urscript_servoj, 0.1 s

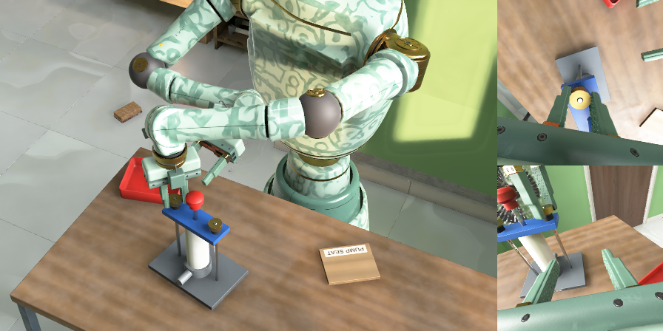R joints 66 20 -97 126 31 -131 -42, 462 -25 158, 95 6 -31, 7 -100 0, 64. L joints 110 5 -107 60 -103 100 -96, 579 35 205, -1 0 -100, -89 46 1, 28. Torso joints 305. Base. Camera 1299 878 1394, -53 -47 -70, -67 74 1
servoj([1.1602, 0.3460, -1.6951, 2.2076, 0.5345, -2.2881, -0.7279]) # right
rq_move(107) # right
servoj([1.9246, 0.0934, -1.8590, 1.0466, -1.7928, 1.7487, -1.6789]) # left
rq_move(189) # left
set_torso([0.305])
set_base([0.000, 0.000, 0.0000])

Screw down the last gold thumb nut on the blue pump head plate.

servoj([1.1610, 0.3461, -1.6953, 2.2068, 0.5346, -2.2866, -0.7282]) # right
servoj([1.9238, 0.0911, -1.8607, 1.0416, -1.7912, 1.7483, -1.7005]) # left
rq_move(208) # left
set_base([0.000, 0.000, -0.0002])
